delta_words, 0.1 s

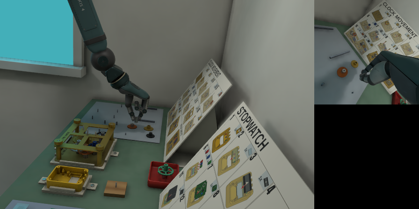R -35 363 876, 5 100 1, 98 -5 21, 0, tips 15 36 125, 16 54 126, 7 45 63. Base. Camera 1230, 3 33 94, 100 -10 0

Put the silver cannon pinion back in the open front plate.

R left 20 up 32 near 21 cw 2t501508498i501492497m500500500 B500500500
